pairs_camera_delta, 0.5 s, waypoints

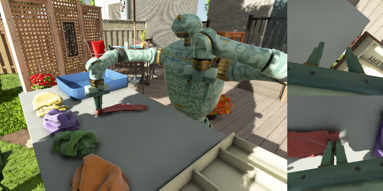R -232 61 853, -4 93 37, -77 21 -60, 7. L 206 9 646, -1 92 39, 86 21 -47, 50. Base. Camera 1232, 1 -92 -39

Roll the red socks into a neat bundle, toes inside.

R: position x=+7 y=+16 z=+12 rotation rx=+1.6 ry=+0.6 rz=-1.4 grip=+1 | L: position x=+0 y=+0 z=+0 rotation rx=+0.1 ry=+0.0 rz=+0.0 | base forward=+0 left=+0 turn_left=+0.0
